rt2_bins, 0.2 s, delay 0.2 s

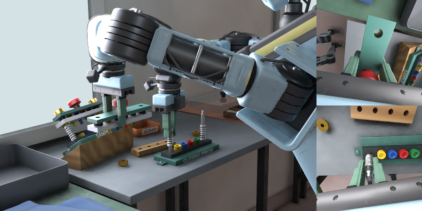R 488 16 88, -1 2 -100, -1 -100 -2, 19. L 532 222 171, -1 -2 -100, 98 -19 -1, 40. Base. Camera -260 1271 518, 52 -82 -23, -85 -53 -2

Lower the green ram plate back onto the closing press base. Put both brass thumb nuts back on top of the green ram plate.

0 128 128 126 128 128 128 255 128 128 128 128 128 128 186 128 128 128
